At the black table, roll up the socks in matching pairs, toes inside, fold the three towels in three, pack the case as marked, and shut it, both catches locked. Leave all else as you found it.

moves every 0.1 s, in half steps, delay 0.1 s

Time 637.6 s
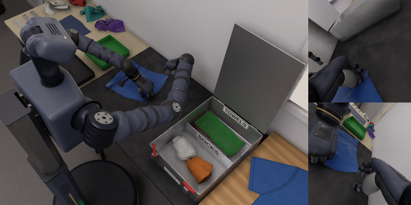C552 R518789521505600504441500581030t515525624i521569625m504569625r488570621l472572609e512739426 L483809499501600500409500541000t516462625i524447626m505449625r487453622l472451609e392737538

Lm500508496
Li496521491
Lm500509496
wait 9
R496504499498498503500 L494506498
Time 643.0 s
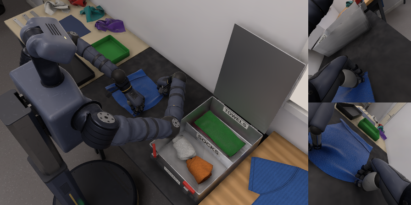C552 R506809508500600500436500577004t515536625i521555626m504555625r488555622l472556609e511752414 L470808476500600500419500559000t514463626i521448626m503450625r487453621l472451609e390740537

Rt500504499i500493498m500494499r500495500l500495500
Rt500505499i500497499m500498499r500495500l500495500
Rt501518495i499491497m500495498
Rt503529488i498485494m500493496
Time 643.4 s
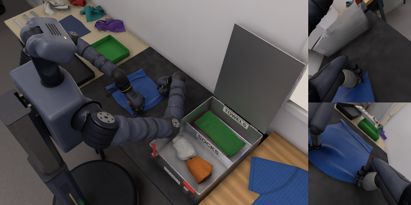C552 R506809508500600501436500577003t515536626i521553626m504554626r487548622l472550609e511752414 L470808476500600500419500559000t514463626i521448626m503450625r487453621l472451609e390740537

Rt504536483i498480491m500490495
Rt504536483m501489495
hold
hold
hold
R500508497
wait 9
R497492500 L496488502500502500500
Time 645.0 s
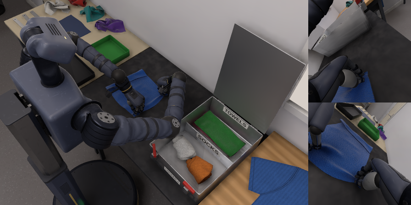C552 R507809508500600501436500577000t515537625i521552626m505553626r488547622l472549609e511752414 L470808476500600500419500559000t514463626i521448626m503450625r487453621l472451609e390740537

R494474505 L492474504500504500500
R494462508 L491468506500504500500
R493456510e511478505 L489466505500506500500
R489452512e513476506 L489456509
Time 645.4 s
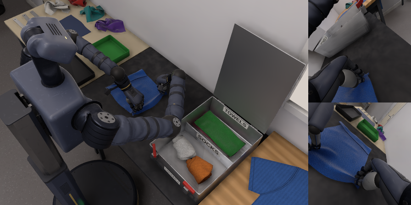C552 R506805509500600500436500577000t515537625i521552626m505554626r488547622l472549609e512750414 L469804476500600500420500561000t514463626i521448626m503450625r487453621l472451609e389737539

R485446514500502500500 L485448514500504500500
R484442516 L483444517500506500500
R483440517 L484442516
R481440516 L484440516499504502500
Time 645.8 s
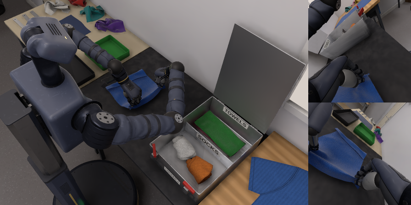C552 R503794511500600500437500578000t515537625i521552626m505554626r488547622l472549609e514745416 L466794479500600500423500564000t514463626i521448626m503450625r487453621l472451609e386730542

R483440517500502500500 L481440516499506502500
R481436521 L479436520
R476432524 L477434523e468456512
R475430526 L476432524500502500500e466452510
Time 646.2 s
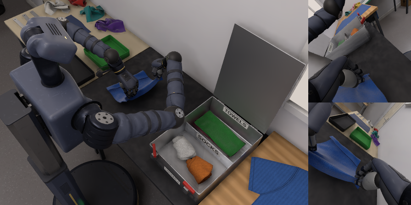C552 R499781515500600500438500578000t515537625i521552626m505554626r488547622l472549609e515741420 L462781483500600500425500566000t514463626i521448626m503450625r487453621l472451609e380722545

R476430524500502500500 L476430524500504500500
R476430524 L476430524
R476430524 L476430524
R476430524 L477430526499502502500
